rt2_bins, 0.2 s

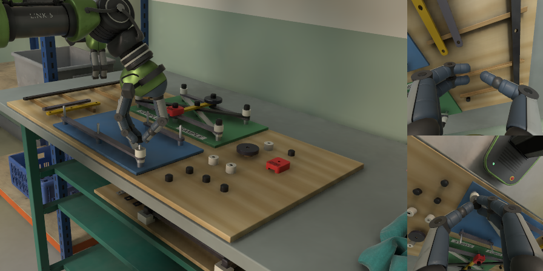R 346 -275 90, -3 5 -100, -60 80 6, 4, tips 0 -10 144, 12 11 146, -12 10 146. L 527 187 84, 1 2 -100, 37 93 2, 15, tips 0 17 129, 12 -16 131, -12 -16 131. Base. Camera -155 -964 429, 65 66 -37, 72 -69 4

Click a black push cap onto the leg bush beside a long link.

0 128 128 128 128 128 128 255 128 128 128 128 128 128 128 128 128 133 166 126 127 128 164 224 128 128 128 128 128 128 128 128 128 128 128 128
